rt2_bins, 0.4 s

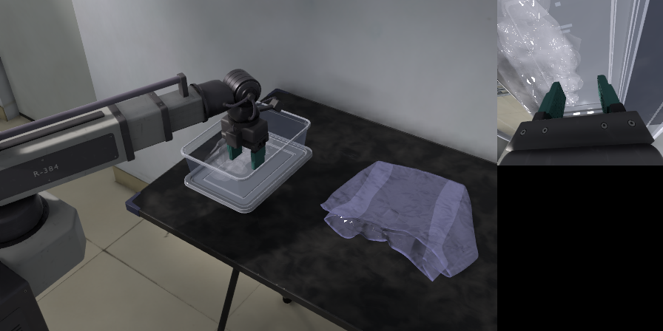R 536 -203 46, 0 0 -100, 0 -100 0, 55. Camera -304 -924 889, 60 51 -62, 61 -79 -6

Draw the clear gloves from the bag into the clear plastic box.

0 128 128 140 128 128 128 106
